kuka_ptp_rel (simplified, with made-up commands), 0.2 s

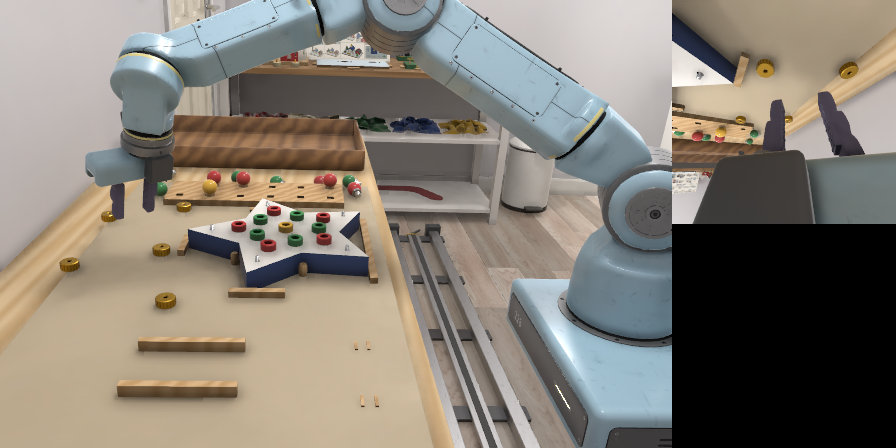R joints 20 53 33 65 -62 73 -134, 735 -86 866, 17 -18 -97, 75 67 0, 34. Torso joints 409. Base. Camera 497 737 1181, -4 -92 -38, -100 3 3

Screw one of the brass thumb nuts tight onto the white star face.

PTP_REL {A1 -4.03, A2 7.00, A3 -0.35, A4 -11.85, A5 -2.24, A6 -0.71, A7 -10.14}
